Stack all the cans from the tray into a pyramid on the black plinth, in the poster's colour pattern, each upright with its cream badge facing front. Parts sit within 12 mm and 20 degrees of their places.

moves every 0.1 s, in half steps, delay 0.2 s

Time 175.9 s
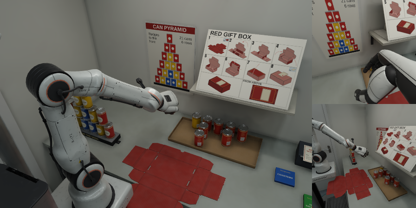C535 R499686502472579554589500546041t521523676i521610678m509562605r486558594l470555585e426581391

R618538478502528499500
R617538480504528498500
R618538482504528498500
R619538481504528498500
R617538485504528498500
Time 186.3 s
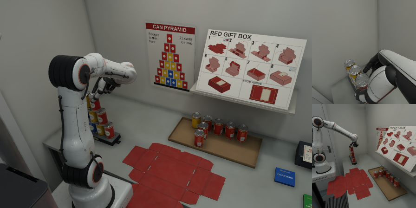C535 R409675522434574490484499599041t521523677i521610678m509562605r486557590l470554582e432583410

R549458488499544489500
R579458485498552487500
R600460482498554486500
R613464482496554486500
R619474481494552487500
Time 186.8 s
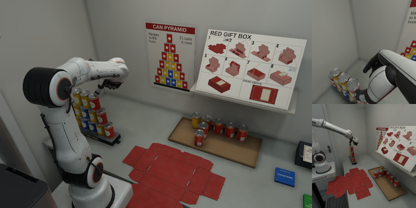C535 R419665521440579514523500597041t521523677i521610678m509562605r486557593l469555584e425581387

R623488480493552486500
R622502478491550486500
R620514479492546488500
R620524477490546489500
R612534476491544491500
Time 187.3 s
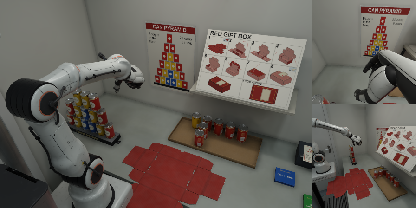C535 R455660516463585536569500572041t521523677i521610678m509562605r486557593l469555584e419583375

R611540477491542491500
R608546476489540492500
R607550474489540492500
R607554474490540494500
R606558472488540494500
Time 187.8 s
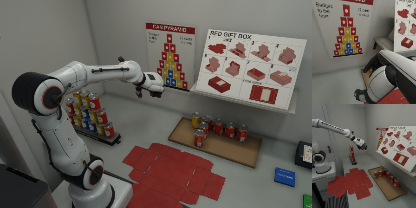C535 R485670510482590541591500541041t521523677i521610678m509562605r486557593l469555584e420582380

R608562471488542494500
R608564471488542494500
R605568470489542496500
R604570471489540496500
R599572471489540496500
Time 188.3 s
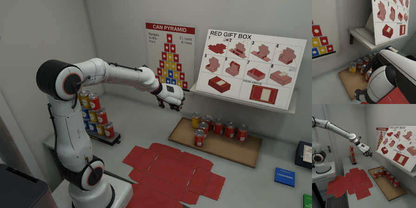C535 R511685504496593537600501509041t521523677i521610678m509562605r486557593l469555584e430581396

R597576472489542496500
R594578474490542498500
R582578477490540498500
R560574483490536498500
R535560490492528497500
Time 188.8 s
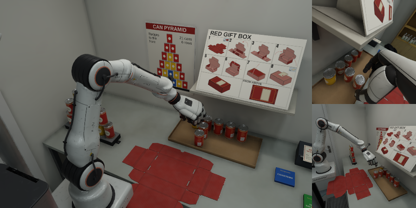C535 R538705497507596528596501473041t521523677i521610678m509562605r486557593l469555584e447587416

R516544497495520498500
R504524498
R499510498499504498500
hold
hold
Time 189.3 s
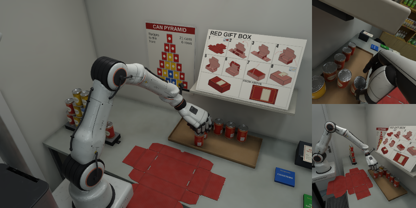C535 R548719495513597521588499452041t521523677i521610678m509562605r486557593l469555584e457596429

hold
R499510498
R499522498498500501500
R498528496
R499528498t500504500i500497500
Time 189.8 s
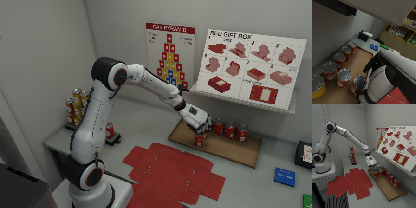C535 R548721495513597521588499452041t521523677i521610678m509562605r486557593l469555584e457596430

R499530498t500509500i500492500
R499530498t500502500i500497500
R499516498t501509499i501492499m500500499r500500499l501500499
Rt501519496i502481496m500500496r500500496l501501497
Rt502531493i503471493m500499495l501501496
